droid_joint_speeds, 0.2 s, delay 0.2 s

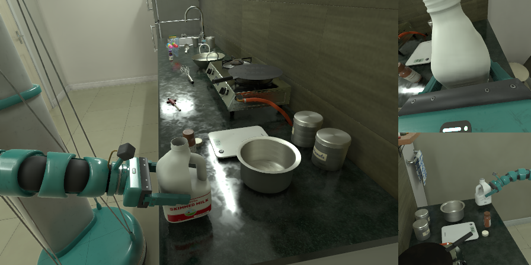R joints -10 3 20 22 83 -14 -48, 699 -90 114, 70 60 -39, 65 -76 0, 89. Torso joints 811. Camera 928 -419 485, -39 76 -52, 91 42 -7

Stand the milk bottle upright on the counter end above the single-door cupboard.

[-0.08, 0.00, 0.02, 0.00, -0.08, 0.04, 0.06, 0.22, 0.000]
